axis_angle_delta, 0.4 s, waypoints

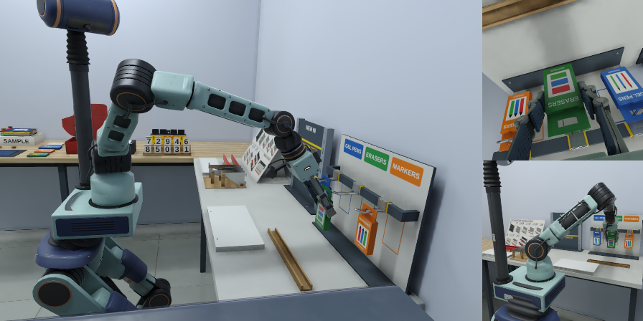R 642 -237 165, 56 1 -83, 0 100 1, 57. Base. Camera 233 -978 505, 20 94 -26, 98 -20 5

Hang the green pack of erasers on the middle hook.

position: 0.9 0.2 0.0; rotation: -0.66 -0.64 -0.39 1.0; gripper: 5.6
base: 0.0 0.0 0.0
